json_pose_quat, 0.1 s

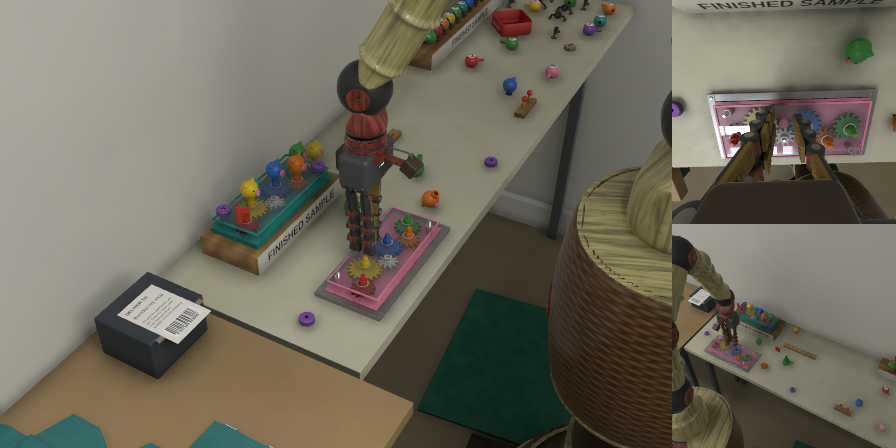R 516 43 56, -2 0 -100, -24 -97 0, 24. Base. Camera 247 1080 931, 23 -75 -62, -96 -28 -2
{"arm": {"position": [0.516, 0.043, 0.056], "rotation": [0.000, 0.993, -0.121, -0.009], "gripper": 0.024}, "base": [0.000, 0.000, 0.000]}

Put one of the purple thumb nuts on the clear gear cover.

{"arm": {"position": [0.516, 0.043, 0.061], "gripper": 0.031}}
